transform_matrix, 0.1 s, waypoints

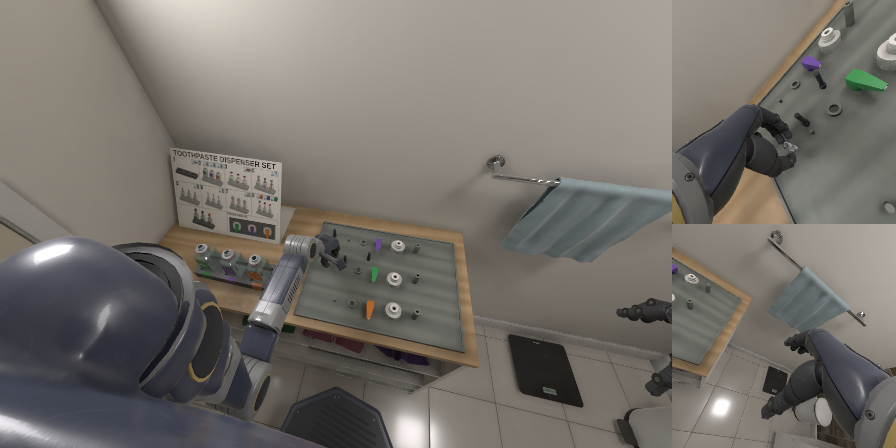R 411 -361 335, 0 0 -100, 100 9 0, 96, tips 15 -12 123, 21 106 124, 4 106 125, -13 107 122, -28 104 102. L 495 252 41, 0 0 -100, -100 3 0, 22, tips 15 -28 124, 24 -66 125, 7 -65 125, -10 -40 66, -21 -39 59. Base. Head 26 50. Camera 102 33 770, 57 28 -77, 44 -90 0
right matrix: -0.088 0.996 0.000 0.411 0.996 0.088 0.000 -0.361 0.000 0.000 -1.000 0.335; gripper: 0.096; thumb: 0.015 -0.012 0.123; index: 0.021 0.106 0.124; middle: 0.004 0.106 0.125; ring: -0.013 0.107 0.122; little: -0.028 0.104 0.102
left matrix: -0.033 -0.999 0.004 0.495 -0.999 0.033 0.002 0.252 -0.002 -0.004 -1.000 0.041; gripper: 0.022; thumb: 0.015 -0.028 0.124; index: 0.024 -0.066 0.125; middle: 0.007 -0.065 0.125; ring: -0.010 -0.040 0.066; little: -0.021 -0.039 0.059
base: 0.000 0.000 0.000
head: 0.455 0.874

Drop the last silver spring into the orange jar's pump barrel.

right matrix: -0.086 0.996 -0.005 0.411 0.996 0.086 -0.003 -0.360 -0.002 -0.005 -1.000 0.335
left matrix: -0.032 -0.999 0.003 0.495 -0.999 0.032 0.002 0.251 -0.002 -0.003 -1.000 0.041; gripper: 0.015; thumb: 0.015 -0.033 0.124; index: 0.023 -0.061 0.125; middle: 0.007 -0.061 0.125; ring: -0.010 -0.040 0.065; little: -0.022 -0.039 0.059
head: 0.459 0.874
